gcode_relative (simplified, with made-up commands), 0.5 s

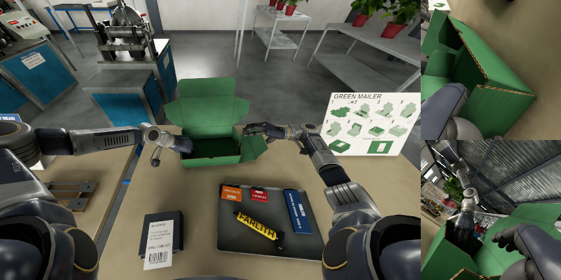R 528 -194 873, 4 76 -65, 4 65 76, 96, tips 15 -15 121, 21 106 124, 4 106 125, -13 106 122, -27 103 103. L 514 128 799, 36 9 -93, -2 100 9, 4, tips 15 -33 123, 19 -52 124, 5 -52 124, -12 -52 120, -28 -51 109. Base. Head 0 50. Camera 110 0 1377, 64 0 -77, 0 -100 0

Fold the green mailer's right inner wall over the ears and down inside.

T1 G91 G1 X8.7 Y1.0 Z-24.9 A0.6 B0.0 C0.0 S96.0
T1 M100 (thumb) 0.3 5.8 1.8
T2 G91 G1 X0.0 Y0.0 Z0.0 A0.0 B0.0 C0.0 S0.0
T2 M100 (thumb) -1.2 0.0 0.0
T2 M100 (middle) -1.1 -1.3 0.5
